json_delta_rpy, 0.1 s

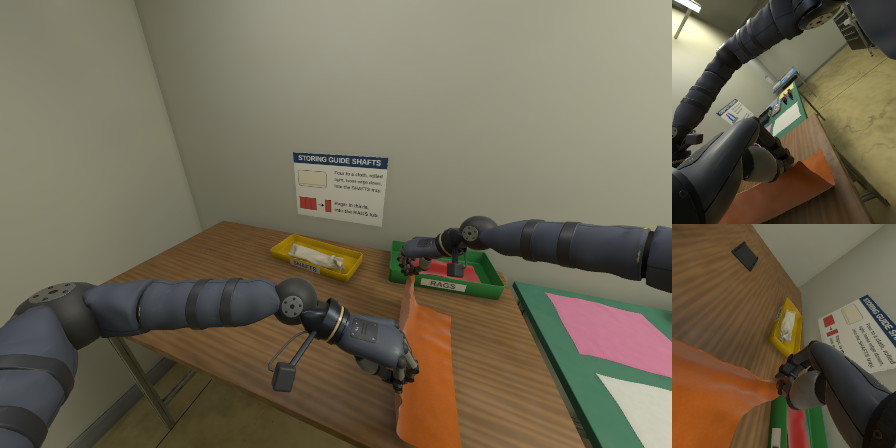R 655 -212 997, 28 -4 -96, 53 84 11, 0, tips 15 46 121, 22 57 125, 5 56 124, -13 52 122, -28 54 110. L 361 -102 998, -4 -42 -91, 27 87 -41, 0, tips 10 -43 124, 20 -46 124, 4 -54 127, -13 -47 122, -28 -49 110. Base. Head 0 26. Camera 142 0 1399, 90 0 -44, 0 -100 0

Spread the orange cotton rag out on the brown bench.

{"right": {"position": {"x": 2.4, "y": 7.7, "z": -7.7}, "rotation": {"roll": -0.4, "pitch": 0.8, "yaw": 0.0}}, "left": {"position": {"x": 2.6, "y": 6.6, "z": -8.2}}}
